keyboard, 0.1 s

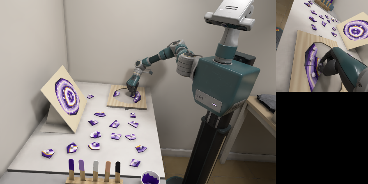R 36 679 1251, 3 100 1, -51 2 -86, 1, tips 16 36 124, 16 58 125, 7 45 63, -10 43 56, -22 42 51. Base. Camera 1512, 5 47 88, 99 -10 0

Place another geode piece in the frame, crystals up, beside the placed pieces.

> d1 r1 x1 thumb -1 -12 4 index -2 10 3
